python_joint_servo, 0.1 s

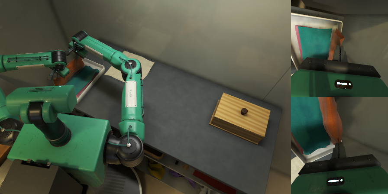R joints 93 -7 -91 56 -85 64 -97, 685 230 125, 16 41 -90, 31 84 44, 2. L joints 103 50 -102 120 79 -103 48, 523 290 124, 16 40 -90, 32 84 43, 2. Torso joints 534. Base. Camera -203 -361 1132, 54 9 -84, 16 -99 -1
right.servo_j([1.617, -0.126, -1.589, 0.983, -1.475, 1.116, -1.687])
right.gripper.move(0.002)
left.servo_j([1.801, 0.866, -1.786, 2.100, 1.374, -1.796, 0.832])
left.gripper.move(0.002)
torso.move(0.534)
base.move(0.000, 0.000, 0.000)

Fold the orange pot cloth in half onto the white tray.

right.servo_j([1.606, -0.094, -1.597, 1.030, -1.483, 1.104, -1.673])
right.gripper.move(0.003)
left.servo_j([1.780, 0.851, -1.786, 2.109, 1.371, -1.786, 0.863])
